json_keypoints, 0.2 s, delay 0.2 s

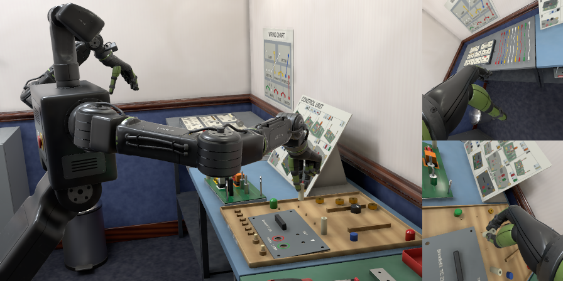R 581 -265 105, 0 -1 -100, 85 52 -1, 6, tips 15 36 124, 23 54 125, 6 59 125, -10 42 56, -22 42 51. L 300 500 321, -1 0 -100, -94 -35 1, 96, tips 15 12 123, 21 -106 124, 4 -106 125, -13 -107 122, -28 -104 102. Base. Camera -176 -1339 579, 40 88 -25, 90 -42 -5
{"right": {"points": [581.9, -264.1, 225.4, 570.3, -271.6, 105.5, 592.4, -258.2, 105.3], "thumb": [15.4, 35.7, 124.1], "index": [23.5, 53.9, 125.5], "middle": [5.7, 59.2, 125.4], "ring": [-10.2, 42.0, 56.2], "little": [-21.6, 41.5, 51.3]}, "left": {"points": [300.3, 500.8, 441.1, 245.2, 480.4, 321.4, 354.1, 520.6, 320.8], "thumb": [15.1, 12.0, 123.1], "index": [21.1, -105.7, 124.2], "middle": [4.0, -106.2, 125.3], "ring": [-12.5, -106.9, 121.5], "little": [-28.1, -104.4, 102.2]}, "base": [0.0, 0.0, 0.000]}

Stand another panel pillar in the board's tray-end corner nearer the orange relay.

{"right": {"points": [567.1, -175.6, 242.2, 560.4, -181.0, 122.1, 577.1, -170.1, 122.3], "thumb": [15.4, 46.7, 121.1], "index": [22.7, 50.5, 123.4], "middle": [5.5, 52.4, 122.5], "ring": [-10.5, 42.2, 56.1], "little": [-21.2, 41.4, 51.5]}, "left": {"points": [300.3, 501.0, 441.2, 245.4, 480.6, 321.5, 354.2, 520.7, 320.9]}, "base": [0.2, 0.1, 0.000]}
